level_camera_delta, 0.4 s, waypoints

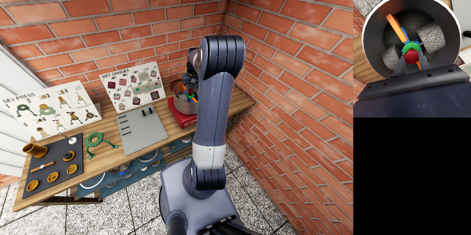R 91 521 589, 0 100 1, -97 0 -23, 33. Base. Camera 757, 0 81 58, 100 0 0

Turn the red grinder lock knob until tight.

R501500499499500499514 B500500500
